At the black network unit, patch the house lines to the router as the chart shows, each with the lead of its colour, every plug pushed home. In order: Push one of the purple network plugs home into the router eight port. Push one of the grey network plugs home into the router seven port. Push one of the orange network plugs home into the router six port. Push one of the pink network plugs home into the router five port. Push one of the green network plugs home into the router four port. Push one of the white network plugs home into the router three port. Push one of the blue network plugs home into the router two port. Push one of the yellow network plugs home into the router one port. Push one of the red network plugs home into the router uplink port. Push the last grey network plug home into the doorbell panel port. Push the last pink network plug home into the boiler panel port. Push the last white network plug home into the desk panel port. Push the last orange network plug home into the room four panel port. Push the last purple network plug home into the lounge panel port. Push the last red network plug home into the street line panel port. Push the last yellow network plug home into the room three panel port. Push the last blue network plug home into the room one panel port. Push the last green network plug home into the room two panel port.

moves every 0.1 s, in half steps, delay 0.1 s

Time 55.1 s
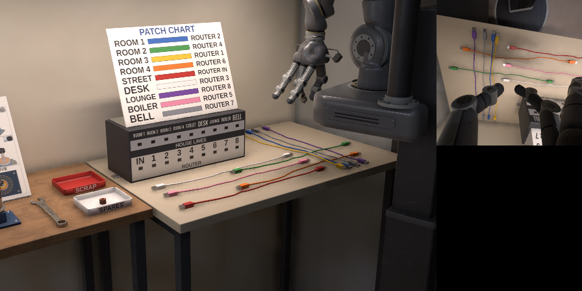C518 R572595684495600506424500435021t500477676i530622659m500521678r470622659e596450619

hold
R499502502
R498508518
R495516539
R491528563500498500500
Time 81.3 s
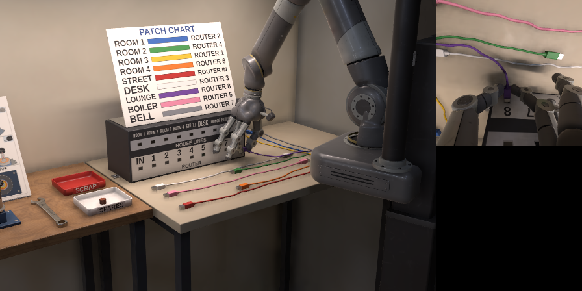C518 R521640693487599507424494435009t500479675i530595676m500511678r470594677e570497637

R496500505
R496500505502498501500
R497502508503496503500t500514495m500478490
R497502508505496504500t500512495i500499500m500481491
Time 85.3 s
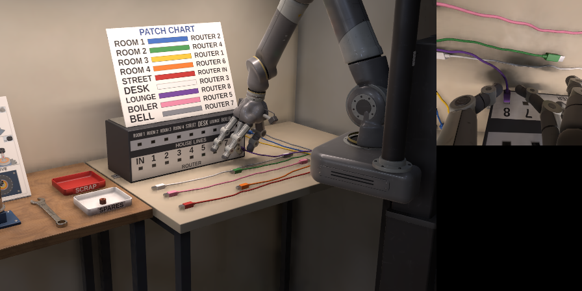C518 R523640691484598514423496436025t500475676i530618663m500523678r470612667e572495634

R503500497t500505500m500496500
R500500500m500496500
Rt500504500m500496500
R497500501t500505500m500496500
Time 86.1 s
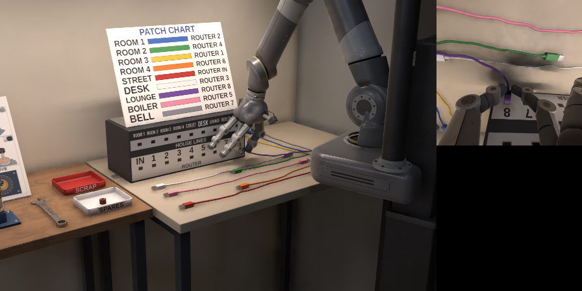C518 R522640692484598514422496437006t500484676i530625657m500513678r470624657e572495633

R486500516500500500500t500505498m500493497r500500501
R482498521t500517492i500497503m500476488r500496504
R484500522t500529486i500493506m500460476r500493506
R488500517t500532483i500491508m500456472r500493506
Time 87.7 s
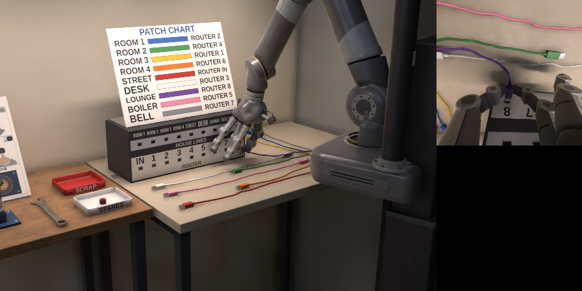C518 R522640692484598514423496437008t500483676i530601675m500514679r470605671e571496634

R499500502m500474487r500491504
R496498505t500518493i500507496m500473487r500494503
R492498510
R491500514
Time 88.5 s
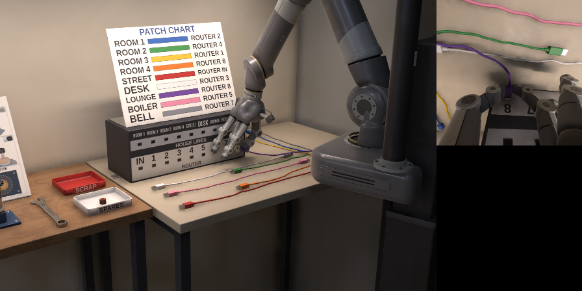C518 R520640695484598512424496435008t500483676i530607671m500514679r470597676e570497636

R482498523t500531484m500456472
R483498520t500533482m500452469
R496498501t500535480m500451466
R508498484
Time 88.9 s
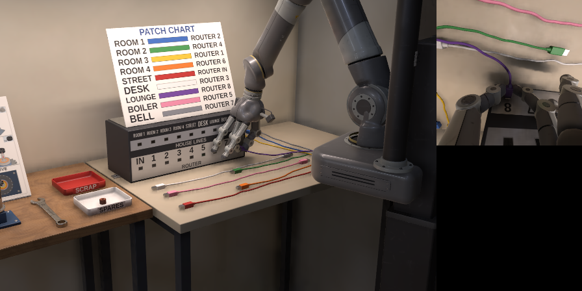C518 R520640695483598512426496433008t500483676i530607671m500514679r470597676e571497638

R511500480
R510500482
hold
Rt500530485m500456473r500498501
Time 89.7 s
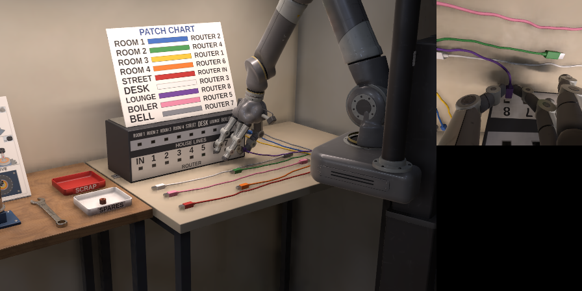C518 R522640692484598514423496437008t500483676i530605672m500515679r470591678e572496634

R495500509r500502499
R492500512
R489500515i500505497r500503499
R485498518t500521490i500506496m500468483
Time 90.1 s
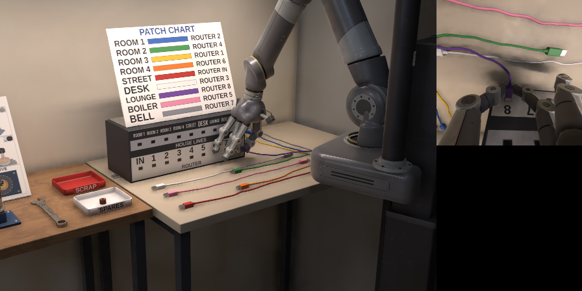C518 R521640694484598513423496437008t500483676i530602674m500515679r470592677e571496635

R482498523t500525489m500463480r500502499
R478498526t500528486m500459476
R478498528t500531484m500455472
R478498526t500534482m500452468
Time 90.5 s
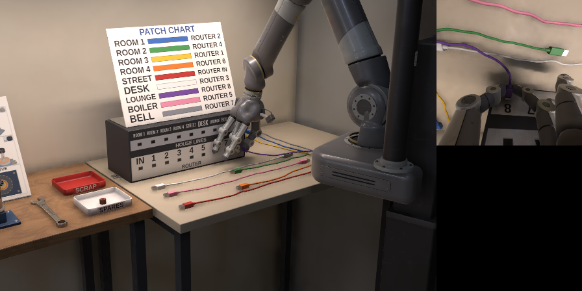C518 R520641695484598512426496433008t500483676i530603673m500514679r470593677e570497637

R480498521t500535480m500450465
R493498502
R505498485
R509498480
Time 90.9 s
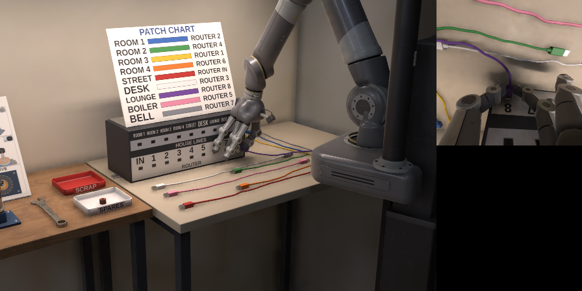C518 R520640695483598513426496433008t500484676i530603673m500514679r470593677e571497637

R508498482
hold
Rt500530484i500503498m500455472r500499501
Rt500525488i500501499m500462478r500494502
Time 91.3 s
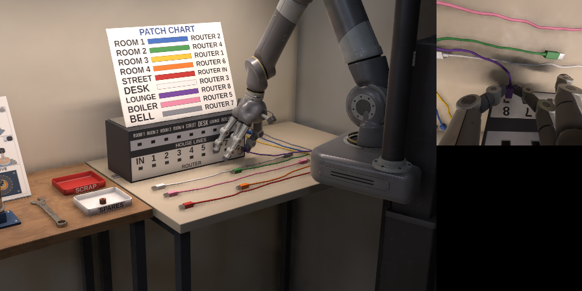C518 R522640692484598514423496437007t500484676i530603673m500515679r470594676e572496634

Rt500520491m500469484r500493503
R502500501t500516493i500503498m500474487r500497501
R504500501501498498500t500516494i500506496m500475489r500502499
R505500504499494497500t500515494m500475489r500504498
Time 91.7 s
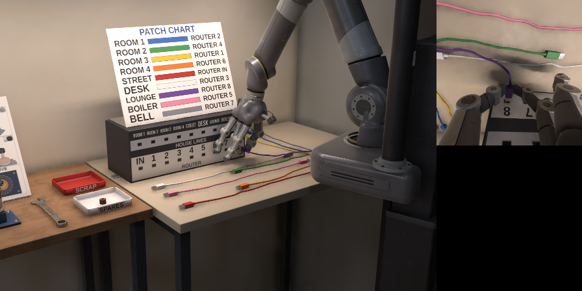C518 R522640692484598514423496437008t500484676i530600675m500515679r470589679e572496634

R503500503499492497500i500507496m500476489r500504498
R503500503t500516493m500474488r500503499
R501500503500498500500t500515494m500477489
R499500502t500514494i500504497m500477490r500502500
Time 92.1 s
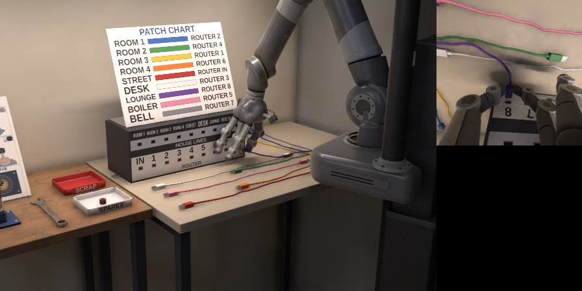C518 R523640693485598513425497434009t500483676i530605672m500515679r470593677e572496635

R497500503
R496500505
R496500505
R498500506
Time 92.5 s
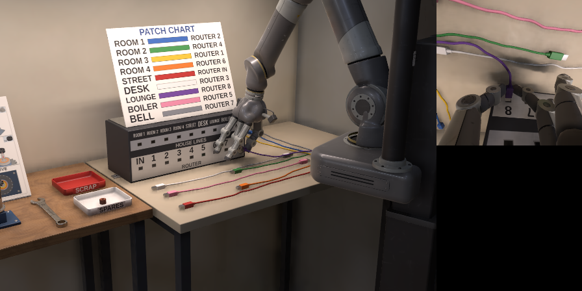C518 R522640694485598513426497433009t500483676i530603674m500515679r470595677e572496636

R498500506502498501500
R497500508504496501500
R497500509503496503500t500516493m500474487
R496500511503496503500t500519492m500470485
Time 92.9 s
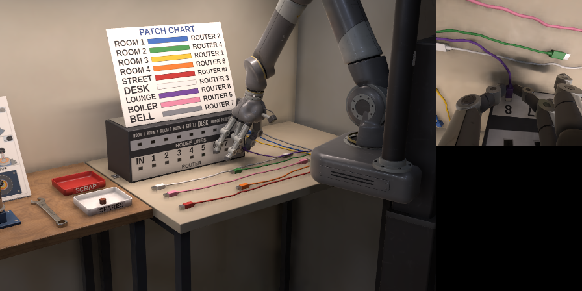C518 R521641694484598513427498432009t500483676i530602674m500515679r470595677e571496636

Rt500521490m500466482
R500500500500500500500t500525488m500462479
R500498500500502500500t500526487m500460477
R499500502
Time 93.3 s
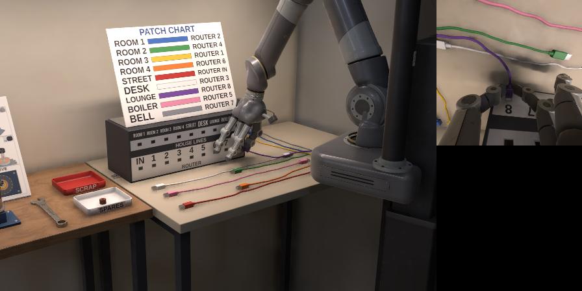C518 R521641695483598514428497431008t500484676i530602674m500515679r470595677e572496637

hold
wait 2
Rt500527486m500458475
R499498504498504499500
R498496506498508499500
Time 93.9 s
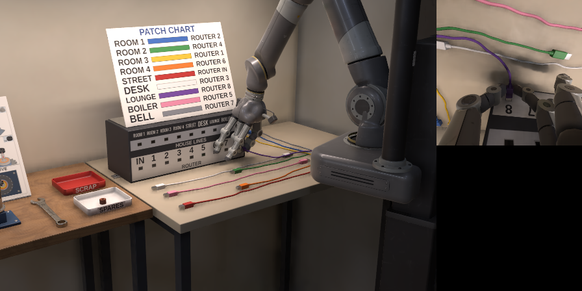C518 R521641695483598514427497431008t500484676i530602674m500515679r470595677e572497637

R497496508500502500500
R496498511504494501500
R495498515506492502500
hold
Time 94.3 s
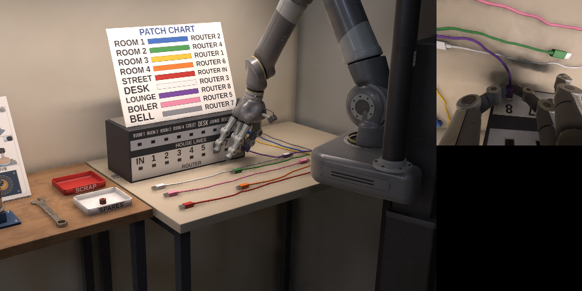C518 R521641695483598513428497431008t500484676i530602674m500515679r470595677e572497637

R499500502500500500500
hold
hold
R499500502
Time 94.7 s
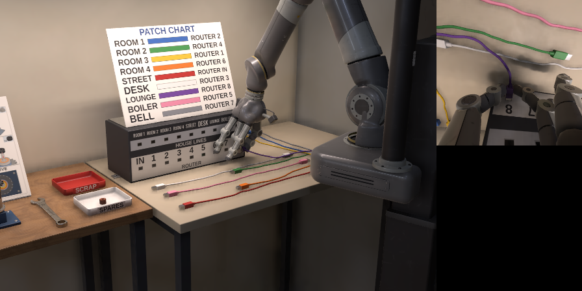C518 R521641695483598513429497430008t500484676i530602674m500515679r470595677e572497637

hold
hold
hold
R499498504500504500500
R499498504498510499500
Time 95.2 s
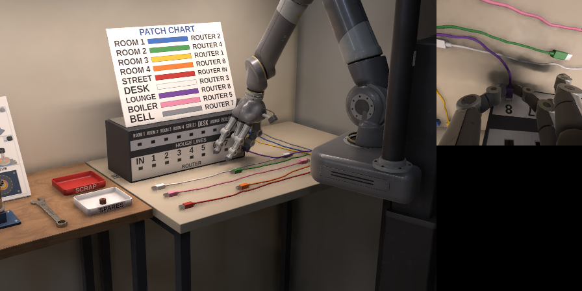C518 R521641695483598513428497430008t500484676i530602674m500515679r470595677e572497637

R497498508500506500500
R496498511504496501500
R497498514506492502500
hold
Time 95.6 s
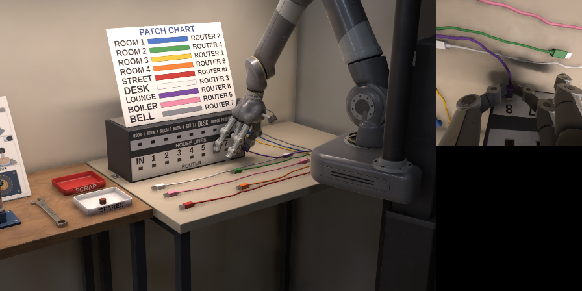C518 R521641695483598513428497431008t500484676i530602674m500515679r470595677e572497637

R496498513
hold
hold
R499500502500500500500
hold
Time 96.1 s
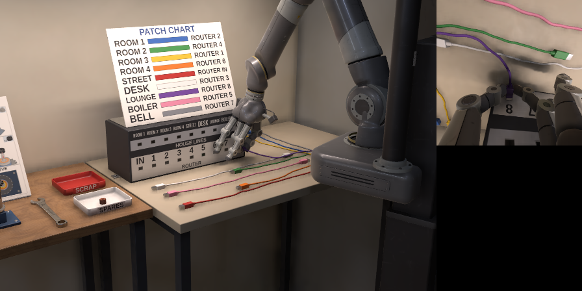C518 R521641695483598514429497430008t500484676i530602674m500515679r470595677e572497638

hold
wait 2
R500500500500500500500
hold
hold
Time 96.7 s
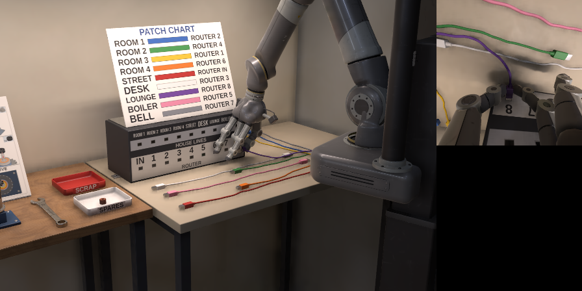C518 R521641695483598513429497430008t500484676i530602674m500515679r470595677e573497638

hold
R498498506504500501500t500516493i500504498m500473487
R496498511506500502500t500503499i500501500m500495499
R496498511506500502500t500499500m500501500
R497498508504502501500t500497500m500502500
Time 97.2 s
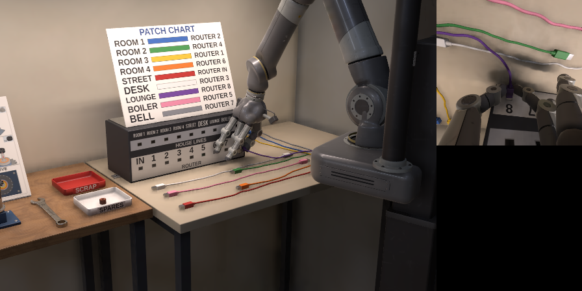C518 R521641696482597515429498429010t500484676i530604673m500517680r470595677e573497637

R505500491500506500500t500496500m500502499
R510498478496510499500t500494500i500505497m500503499r500505497
R512498472494512498500i500513491r500517490
R511500474494512498500t500505500i500523483m500493499r500530480
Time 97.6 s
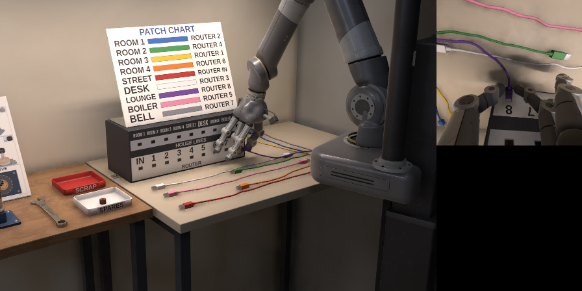C518 R522640693483597515426497433018t500479676i530603674m500520679r470597675e573496636

R508502482t500506500m500493499r500525483
hold
Rt500506500m500494500
R499500502t500506500m500495500
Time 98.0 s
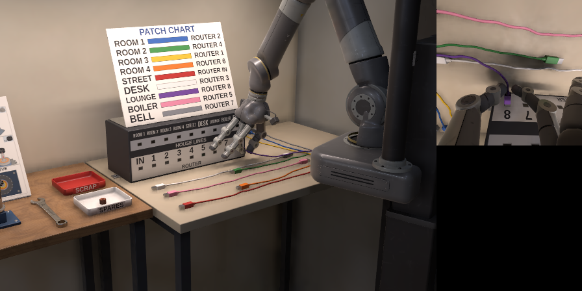C518 R524640690484598514423496437008t500483676i530623658m500514678r470624658e573495634

R497500501500502500500t500506500i500501499m500495500
R497500503t500506500m500495500
Rt500507499m500494499
Rt500508497m500491496
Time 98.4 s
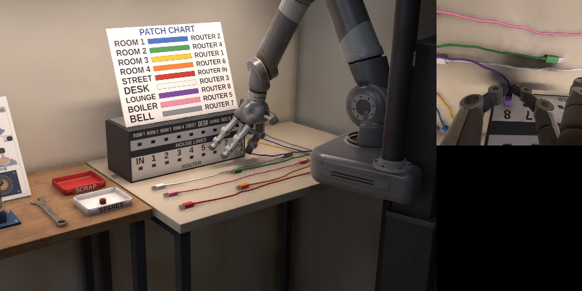C518 R523641690484598514422496437002t500487677i530623658m500512679r470624657e573495634

Rt500519491i500498502m500473487r500495504
Rt500529484i500494505m500459475r500493506
Rt500534480i500491507m500452467r500493506
R496498505t500535478i500490507m500450464r500492506
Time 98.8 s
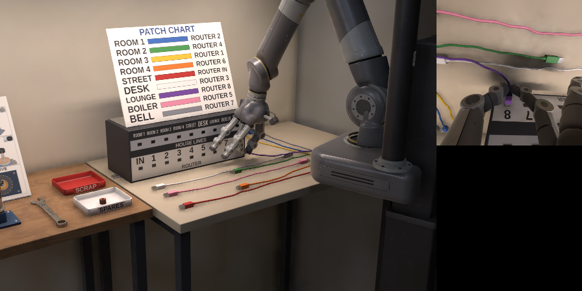C518 R524641690484598514422496437000t500488677i530619662m500511679r470620661e573495634

R492498510t500535478i500493505r500492506
R489498513r500492506
R488500517i500501499r500492505
R487498519i500502499m500449464r500492505
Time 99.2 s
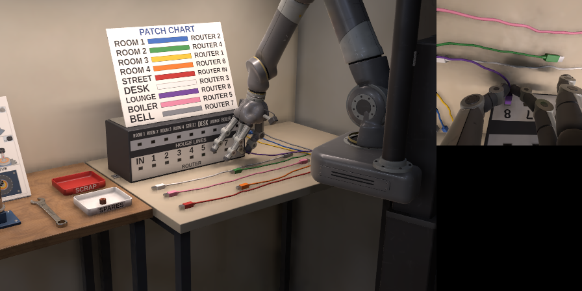C518 R523641691485598513422496437000t500489676i530606671m500511679r470611668e572496634

R484496522r500493504
R483496526r500492504
R484498522
R482498521r500494503
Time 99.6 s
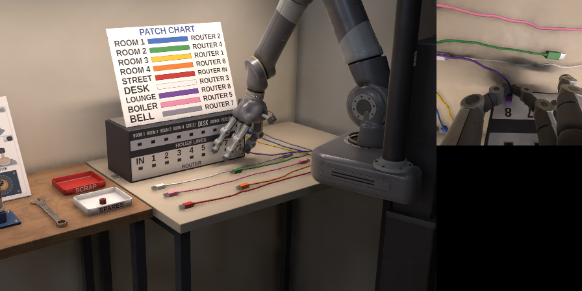C518 R522641692485598513422496437000t500489676i530606671m500511679r470603672e571496635

Ri500501499r500494503
hold
R485498520
R485498518
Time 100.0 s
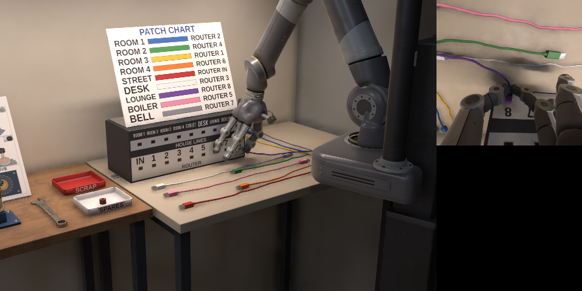C518 R522641693485598513422496437000t500489676i530604673m500511679r470595676e571496636

R490498511
R496498505
R497500501
R497500501
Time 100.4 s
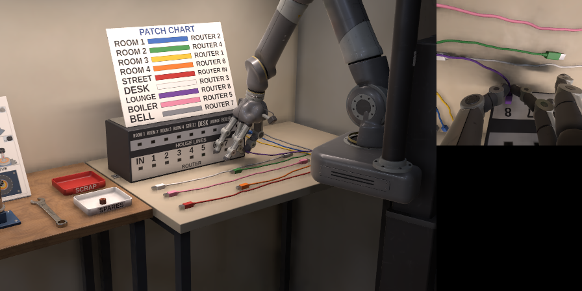C518 R522640692485598513422496437000t500489676i530603673m500511679r470595676e572496635

R497498501
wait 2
Rt500534479i500506496m500450465
R499496502t500525486m500462476r500508496
R511484499t500505495i500512492m500488492r500517491
